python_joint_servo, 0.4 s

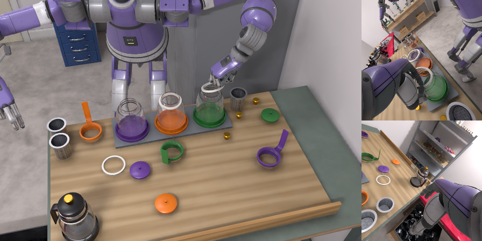R joints 101 69 -52 100 92 -75 -6, 531 -300 252, 0 1 -100, 82 57 1, 85, tips 16 -3 124, 24 97 126, 6 97 125, -10 40 66. L joints 82 112 -59 124 128 -66 -70, 294 364 178, -2 11 -99, -25 96 11, 0, tips 17 -36 106, 19 -52 108, 7 -44 64, -10 -42 57. Torso joints 399. Base. Camera 1328 248 1125, -67 -2 -74, -3 100 0
right.servo_j([1.769, 1.202, -0.911, 1.745, 1.599, -1.312, -0.107])
right.gripper.move(0.085)
right.move_thumb(0.016, -0.003, 0.124)
right.move_index(0.024, 0.097, 0.126)
right.move_middle(0.006, 0.097, 0.125)
right.move_ring(-0.010, 0.040, 0.066)
left.servo_j([1.439, 1.960, -1.037, 2.164, 2.231, -1.158, -1.218])
left.gripper.move(0.000)
left.move_thumb(0.017, -0.036, 0.106)
left.move_index(0.019, -0.052, 0.108)
left.move_middle(0.007, -0.044, 0.064)
left.move_ring(-0.010, -0.042, 0.057)
torso.move(0.399)
base.move(0.000, 0.000, 0.000)

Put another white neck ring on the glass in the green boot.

right.move_thumb(0.015, -0.003, 0.124)
right.move_ring(-0.010, 0.040, 0.065)
left.servo_j([1.436, 1.961, -1.054, 2.167, 2.228, -1.139, -1.227])
left.move_thumb(0.018, -0.040, 0.105)
left.move_index(0.020, -0.049, 0.106)
left.move_ring(-0.010, -0.041, 0.058)
